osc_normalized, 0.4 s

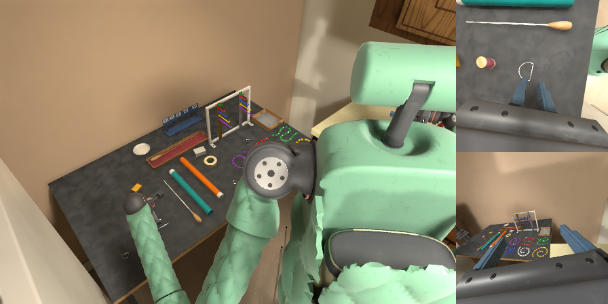R 662 -283 1254, 47 88 -9, 88 -47 1, 110. L 234 675 941, 33 -12 -94, -76 -62 -19, 22. Base. Camera -459 274 2053, 70 10 -70, 11 -99 -3

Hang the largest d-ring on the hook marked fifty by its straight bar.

[-0.002, -0.002, 0.001, 0.000, 0.000, 0.000, -1.00, 0.028, -0.009, -0.060, -0.024, 0.036, 0.000, 0.60, 0.000, 0.000, 0.000]
